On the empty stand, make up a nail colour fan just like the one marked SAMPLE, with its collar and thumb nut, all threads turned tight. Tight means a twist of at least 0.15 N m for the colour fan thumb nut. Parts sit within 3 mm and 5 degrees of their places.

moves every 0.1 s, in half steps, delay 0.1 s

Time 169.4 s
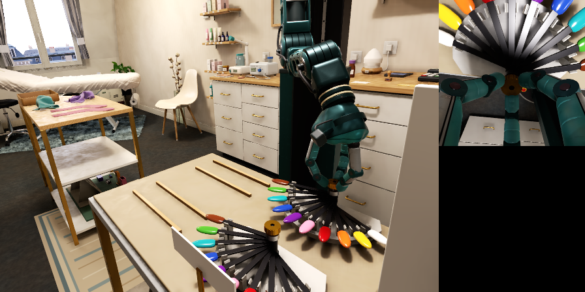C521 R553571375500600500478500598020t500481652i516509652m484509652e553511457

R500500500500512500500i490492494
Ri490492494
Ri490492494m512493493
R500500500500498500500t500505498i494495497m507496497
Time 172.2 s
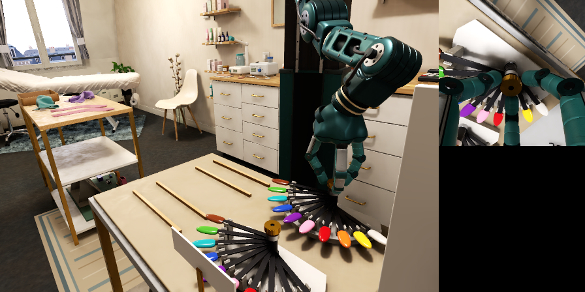C521 R553571375501600500585499448029t500477652i520511653m480512653e560497429

R500500500499388501500
R500502500499388501500
R500502500499388501500
R501500501497388500500
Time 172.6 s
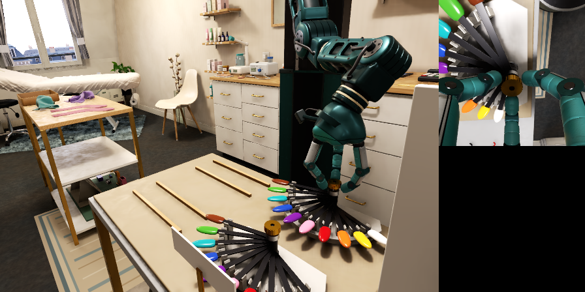C521 R553571375500600501598499519029t500477652i520511653m480512653e561504441

R501500501499388499500
R499500501499390499500
R499500501497394500500
R500500500496402498500
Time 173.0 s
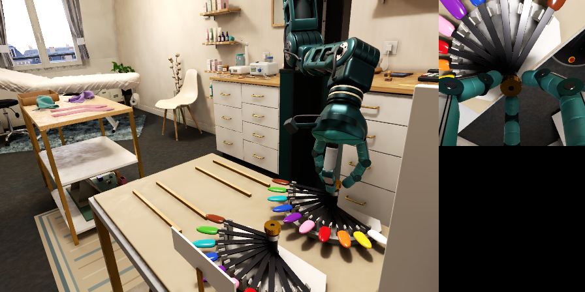C521 R553571375500600501551499586029t500477652i520511653m480512653e557510454

R500500497497436497500
R500500497499476499500
R500500500
hold
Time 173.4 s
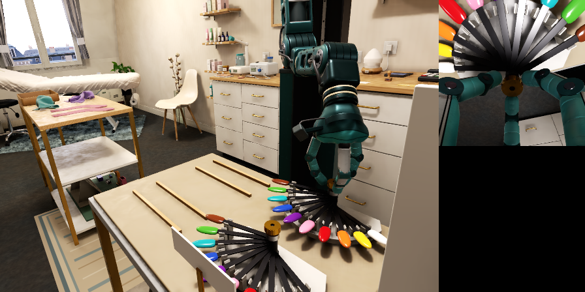C521 R553571375500600500515500599029t500477652i520511653m480512653e555511458

hold
hold
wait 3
R500500503500502500500t500504501i496498500m505497500
R500500503500504500500i495497500
